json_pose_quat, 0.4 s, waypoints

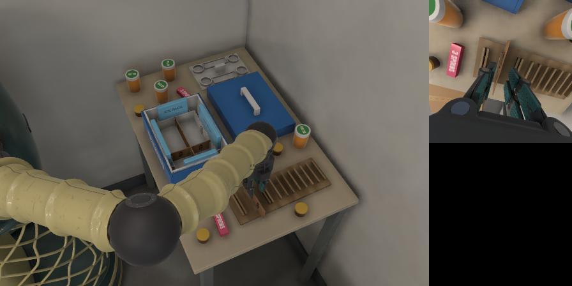R 715 -440 100, 1 0 -100, 100 -9 1, 27. Base. Camera 278 -939 1161, 31 52 -79, 86 -51 0
{"arm": {"position": [0.715, -0.440, 0.100], "rotation": [0.005, 0.738, 0.675, 0.003], "gripper": 0.027}, "base": [0.000, 0.000, 0.000]}

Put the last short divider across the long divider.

{"arm": {"position": [0.715, -0.441, 0.047], "rotation": [0.006, 0.738, 0.674, -0.001]}}
